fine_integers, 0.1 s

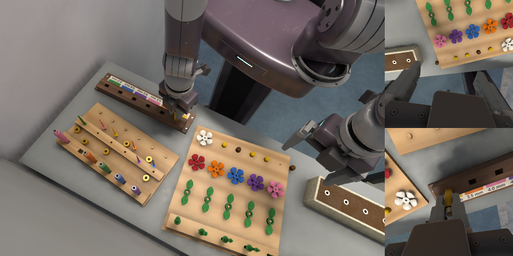R 266 -14 85, 0 0 -100, 12 -99 0, 14. L 208 313 246, 0 0 -100, 0 -100 0, 94. Base. Camera 499 199 663, -36 -23 -91, -70 71 10
26611,-1444,8471,31318,1932,-81,1427,20809,31345,24612,-31367,-8,40,9400,0,0,0

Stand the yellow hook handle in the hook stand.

26620,-1477,8415,31309,1935,-105,2827,20815,31339,24613,-31354,-9,24,9400,-17,-17,0
